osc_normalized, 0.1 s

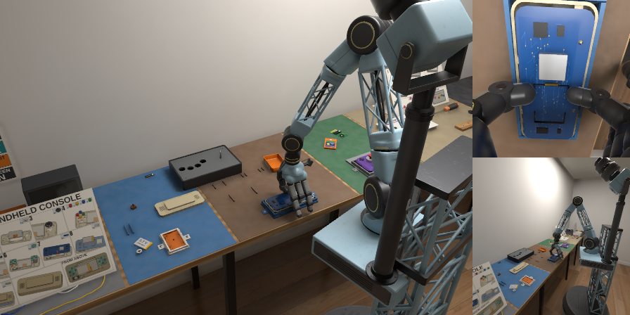R 472 13 33, 0 0 -100, -98 22 0, 36, tips 0 -31 158, 30 95 176, 0 28 160, -30 106 172. Base. Camera -438 1036 1115, 65 -53 -55, -65 -76 -3

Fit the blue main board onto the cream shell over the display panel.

[0.000, 0.000, 0.000, 0.000, 0.000, 0.000, 0.57, 0.000, -0.006, 0.006, 0.000, 0.000, 0.000, 0.000, 0.013, 0.006, 0.000, 0.000, 0.006, 0.000, 0.000, 0.000]
